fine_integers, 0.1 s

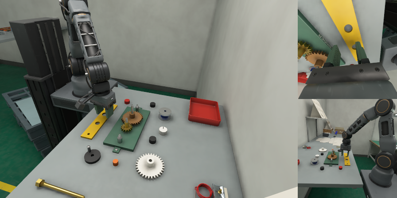R 311 -236 47, 1 6 -100, -98 21 1, 43. Base. Camera 621 -750 482, -19 83 -53, 97 25 5
31134,-23558,4745,-19413,24155,683,4344,0,0,0

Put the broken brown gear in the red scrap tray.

32447,-23246,5236,-17252,25298,945,4238,-1,0,-2
